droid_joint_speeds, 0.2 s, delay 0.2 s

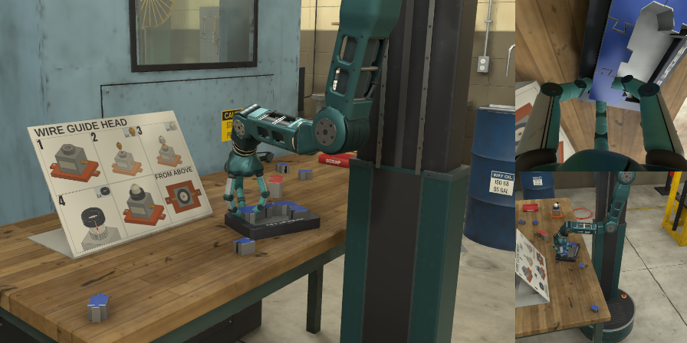R joints 99 5 90 -20 -61 -149, -12 -373 43, -1 3 -100, 58 81 2, 31, tips 0 -23 151, 21 12 152, -20 12 152. Torso joints 842. Base. Camera 1013 487 460, -76 -61 -23, -63 78 2

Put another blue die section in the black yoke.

[0.00, 0.00, 0.00, 0.00, 0.00, 0.00, 0.77, 0.000, -0.011, 0.003, 0.010, 0.008, -0.002, -0.006, 0.006, -0.004, -0.001, 0.000, 0.000, 0.00]
